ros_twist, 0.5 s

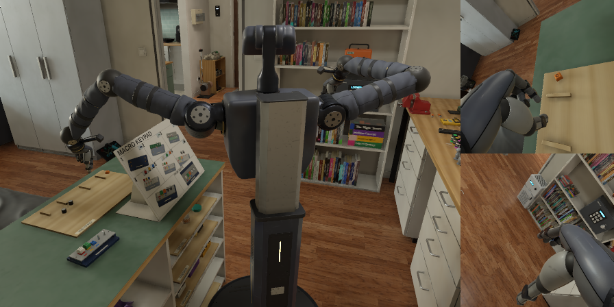R 461 -401 290, 0 0 -100, 100 0 0, 96, tips 15 -12 123, 21 106 124, 4 106 125, -13 107 122, -28 104 102. L 375 710 77, 0 0 -100, -100 -3 0, 12, tips 15 -28 124, 15 -66 125, 6 -43 74, -10 -40 66, -21 -39 60. Base. Camera -983 264 714, 90 -12 -41, -14 -99 -2

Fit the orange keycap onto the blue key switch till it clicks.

right_twist: {linear: {x: 0.000, y: 0.000, z: 0.000}, angular: {x: 0.00, y: 0.00, z: 0.00}}
right_gripper: {position: 0.096}
right_thumb: {thumb_x: 0.000, thumb_y: 0.000, thumb_z: 0.000}
right_index: {index_x: 0.000, index_y: 0.000, index_z: 0.000}
right_middle: {middle_x: 0.000, middle_y: 0.000, middle_z: 0.000}
right_ring: {ring_x: 0.000, ring_y: 0.000, ring_z: 0.000}
right_little: {little_x: 0.000, little_y: 0.000, little_z: 0.000}
left_twist: {linear: {x: 0.132, y: -0.080, z: -0.050}, angular: {x: 0.00, y: 0.00, z: 0.00}}
left_gripper: {position: 0.012}
left_thumb: {thumb_x: 0.000, thumb_y: 0.000, thumb_z: 0.000}
left_index: {index_x: 0.000, index_y: 0.000, index_z: 0.000}
left_middle: {middle_x: 0.000, middle_y: 0.000, middle_z: 0.000}
left_ring: {ring_x: 0.000, ring_y: 0.000, ring_z: 0.000}
left_little: {little_x: 0.000, little_y: 0.000, little_z: 0.000}
cmd_vel: {linear: {x: 0.000, y: 0.000}, angular: {z: 0.000}}
